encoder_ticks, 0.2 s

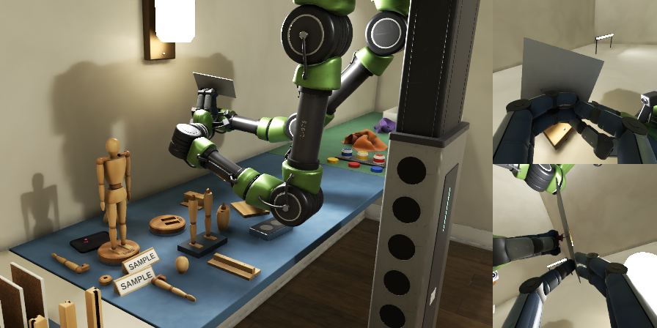R joints -9 33 62 102 -110 -87, 550 38 384, -37 54 76, 32 -69 65, 0, tips 0 -7 145, 12 6 146, -12 8 146. L joints 3 -2 114 87 -76 -66, 508 41 377, 25 -70 67, 18 -65 -74, 0, tips 0 8 130, 12 -7 131, -12 -5 130. Torso joints 624. Base. Camera -389 1140 594, 55 -78 -29, -81 -58 3
1947,2422,2752,3206,802,1061,0,0,-7,145,12,6,146,-12,8,146,2087,2026,3340,3035,1186,1297,0,0,8,130,12,-7,131,-12,-5,130,624,0,0,2048

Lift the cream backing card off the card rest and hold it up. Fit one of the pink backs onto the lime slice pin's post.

1947,2422,2751,3206,801,1061,0,0,-3,144,12,3,145,-12,2,144,2085,2027,3340,3034,1188,1298,0,0,7,129,12,-6,130,-12,-5,130,624,0,0,2048
